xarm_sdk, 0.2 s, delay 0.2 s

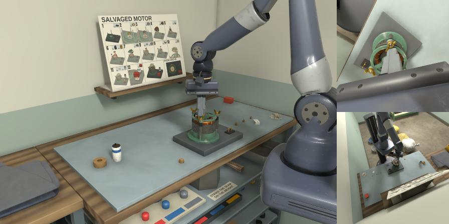R 439 -43 151, 0 2 -100, 83 56 1, 0. Base. Camera 61 849 514, 47 -81 -35, -87 -50 0
arm.set_servo_cartesian([438.8, -43.1, 151.2, 179.2, -1.1, 124.0])
arm.set_gripper_position(0)
base.move(0.0, 0.0, 0.0)

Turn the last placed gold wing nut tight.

arm.set_servo_cartesian([417.2, -41.2, 151.0, 179.6, -1.0, 140.8])
